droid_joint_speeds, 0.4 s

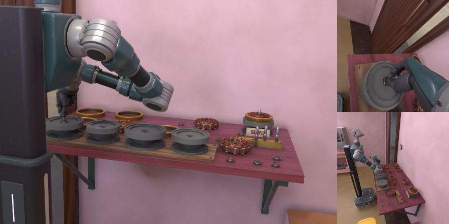R joints 51 21 -82 129 28 -82 50, 336 127 99, 0 0 -100, 67 74 0, 2, tips 17 38 123, 22 53 124, 5 57 121, -10 43 56, -22 41 51. Torso joints 736. Base. Camera -939 -638 478, 94 24 -24, 26 -96 4

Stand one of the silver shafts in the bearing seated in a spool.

[0.13, -0.07, 0.16, 0.11, 0.21, -0.22, 0.03, 0.81, -0.001, -0.023, 0.002, 0.002, 0.027, 0.002, 0.000, 0.025, 0.004, 0.001, -0.004, 0.004, -0.002, -0.001, 0.006, 0.001, 0.000, 0.000, 0.000]
